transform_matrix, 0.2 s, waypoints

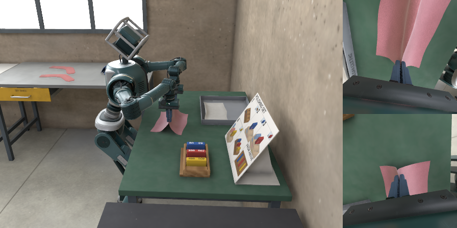R 313 -271 81, 1 -1 -100, -100 7 -1, 2. L 330 -39 83, -1 0 -100, -100 8 1, 3. Base. Camera 415 -1799 830, -5 90 -42, 100 6 -1
right matrix: -0.069 -0.998 0.006 0.313 -0.998 0.069 -0.011 -0.271 0.010 -0.007 -1.000 0.081; gripper: 0.002
left matrix: -0.078 -0.997 -0.005 0.330 -0.997 0.078 0.001 -0.039 -0.001 0.005 -1.000 0.083; gripper: 0.003
base: 0.000 0.000 0.000

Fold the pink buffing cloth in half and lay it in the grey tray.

right matrix: -0.080 -0.997 0.001 0.314 -0.997 0.080 -0.013 -0.271 0.013 -0.003 -1.000 0.129; gripper: 0.000
left matrix: -0.064 -0.998 -0.010 0.331 -0.998 0.064 0.000 -0.039 0.001 0.010 -1.000 0.131; gripper: 0.006
